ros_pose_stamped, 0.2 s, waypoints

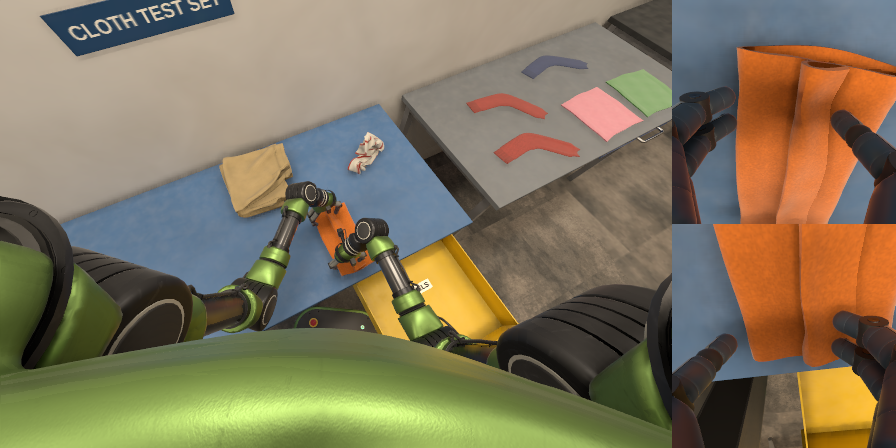R 341 -12 848, 0 -1 -100, 49 -87 1, 74, tips 0 -46 146, 12 45 147, -12 45 147. L 516 83 849, 0 0 -100, 53 -85 0, 74, tips 0 46 145, 12 -45 147, -12 -45 147. Base. Head 5 66. Camera 92 5 1740, 40 4 -91, 9 -100 0
right_pose: {position: {x: 0.3415, y: -0.0122, z: 0.8482}, orientation: {x: 0.967, y: 0.254, z: 0.000, w: 0.003}}
right_gripper: {position: 0.0744}
right_thumb: {thumb_x: 0.0000, thumb_y: -0.0462, thumb_z: 0.1457}
right_index: {index_x: 0.0115, index_y: 0.0452, index_z: 0.1466}
right_middle: {middle_x: -0.0115, middle_y: 0.0453, middle_z: 0.1466}
left_pose: {position: {x: 0.5157, y: 0.0835, z: 0.8489}, orientation: {x: 0.961, y: 0.276, z: 0.001, w: 0.002}}
left_gripper: {position: 0.0742}
left_thumb: {thumb_x: 0.0000, thumb_y: 0.0462, thumb_z: 0.1455}
left_index: {index_x: 0.0115, index_y: -0.0452, index_z: 0.1467}
left_middle: {middle_x: -0.0115, middle_y: -0.0450, middle_z: 0.1467}
base: {forward: 0.0000, left: 0.0000, turn_left: 0.000}
head: {pan: 0.087, tilt: 1.151}

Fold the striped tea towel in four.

right_pose: {position: {x: 0.3489, y: -0.0185, z: 0.8478}, orientation: {x: 0.967, y: 0.254, z: -0.001, w: 0.003}}
right_gripper: {position: 0.0747}
right_thumb: {thumb_x: 0.0000, thumb_y: -0.0468, thumb_z: 0.1457}
right_index: {index_x: 0.0115, index_y: 0.0456, index_z: 0.1466}
right_middle: {middle_x: -0.0115, middle_y: 0.0457, middle_z: 0.1466}
left_pose: {position: {x: 0.5161, y: 0.0775, z: 0.8482}, orientation: {x: 0.961, y: 0.276, z: 0.002, w: 0.002}}
left_gripper: {position: 0.0749}
left_thumb: {thumb_x: 0.0000, thumb_y: 0.0465, thumb_z: 0.1455}
left_index: {index_x: 0.0115, index_y: -0.0456, index_z: 0.1467}
left_middle: {middle_x: -0.0115, middle_y: -0.0454, middle_z: 0.1467}
base: {forward: 0.0000, left: -0.0001, turn_left: 0.000}
head: {pan: 0.086, tilt: 1.150}
